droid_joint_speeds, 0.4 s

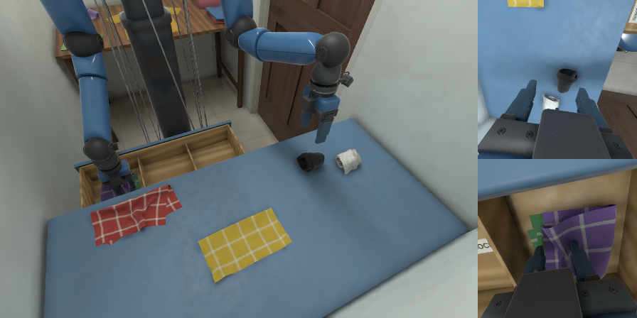R joints 15 -12 69 0 -58 -15, 283 -269 665, 0 0 -100, 0 -100 0, 46. L joints 15 12 98 4 -101 -109, 522 322 958, 16 -2 -99, -98 8 -16, 70. Torso joints 789. Base. Camera 865 -81 1444, -55 27 -79, 41 91 2

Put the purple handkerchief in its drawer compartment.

[0.03, -0.22, 0.69, 0.01, -0.47, -0.02, 0.51, 0.00, 0.00, 0.00, 0.00, 0.00, 0.00, 0.26, 0.000, 0.000, 0.000, 0.000]
